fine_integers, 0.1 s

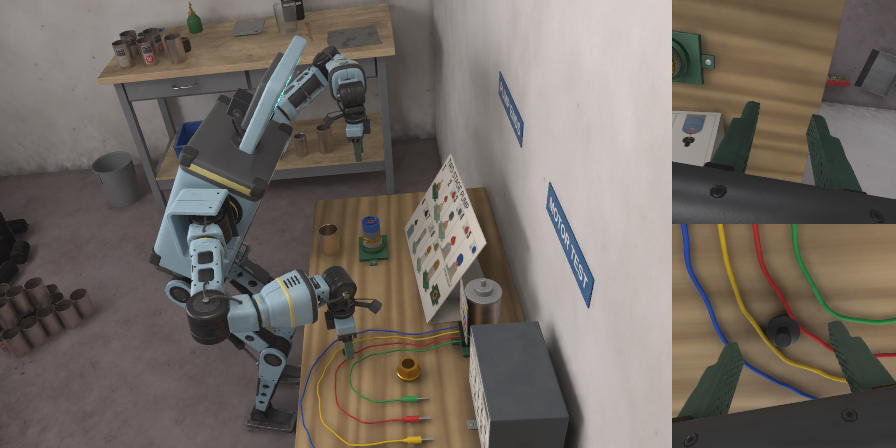R 445 -418 37, -1 0 -100, 33 -95 0, 71. L 406 193 231, 1 0 -100, -6 100 0, 40. Base. Camera 744 -1455 1256, -21 77 -61, 98 17 -12
44520,-41837,3691,30973,5181,-86,7148,40574,19349,23113,-902,31315,47,4046,0,0,0

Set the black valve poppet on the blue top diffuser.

44562,-41747,2491,30978,5169,-76,3556,40575,19350,23114,-904,31314,47,4046,3,1,0
